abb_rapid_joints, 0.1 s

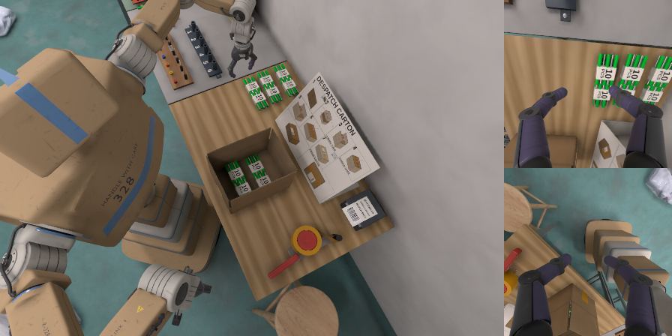R joints 121 36 -118 124 -69 20 -6, 308 -252 238, -9 0 -100, -100 0 9, 49, tips 0 -33 146, 0 32 147. L joints 125 88 -134 93 -80 1 -40, 260 586 147, 0 0 -100, 69 72 0, 63, tips 0 40 146, 0 -40 146. Torso joints 535. Base. Camera 444 -199 1133, -4 35 -94, 97 23 4
T_ROB_R: MoveAbsJ [121.0,36.1,-118.0,124.0,-69.4,19.8,-5.6], vmax, fine, tool0;
T_ROB_R: g_MoveTo 49.0;
T_ROB_R: Set_thumb [0.0,-33.1,145.8];
T_ROB_R: Set_index [0.0,32.4,146.5];
T_ROB_L: MoveAbsJ [124.9,87.8,-134.3,92.6,-79.6,0.8,-39.6], vmax, fine, tool0;
T_ROB_L: g_MoveTo 63.2;
T_ROB_L: Set_thumb [0.0,40.0,145.5];
T_ROB_L: Set_index [0.0,-39.7,146.4];
Set_torso [534.8];
Set_base [0.0,0.0,0.0];

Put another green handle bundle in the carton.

T_ROB_R: MoveAbsJ [121.0,36.3,-118.0,124.0,-69.4,19.8,-5.7], vmax, fine, tool0;
T_ROB_R: g_MoveTo 48.7;
T_ROB_R: Set_thumb [0.0,-32.3,145.9];
T_ROB_R: Set_index [0.0,31.9,146.6];
T_ROB_L: MoveAbsJ [125.1,88.0,-134.2,93.0,-79.8,0.6,-39.4], vmax, fine, tool0;
T_ROB_L: g_MoveTo 63.0;
T_ROB_L: Set_thumb [0.0,40.2,145.5];
T_ROB_L: Set_index [0.0,-40.0,146.4];
Set_base [-1.9,24.1,-4.7];
